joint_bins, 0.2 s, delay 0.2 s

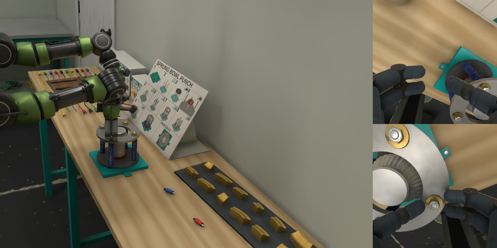R joints -11 9 87 34 -76 118, 539 -69 132, 0 -1 -100, -33 -94 1, 24, tips 0 -21 129, 12 20 131, -12 20 131. L joints -4 20 78 35 -79 116, 619 125 164, 0 0 -100, 41 -91 0, 24, tips 0 21 129, 12 -20 131, -12 -19 130. Torso joints 838. Base. Camera 148 -1189 783, 47 77 -44, 87 -48 9

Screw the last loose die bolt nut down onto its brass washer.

127 140 112 128 99 87 48 128 128 128 128 128 128 128 128 128 128 128 128 128 128 128 49 128 128 128 128 128 128 128 128 128 128 128 128 128
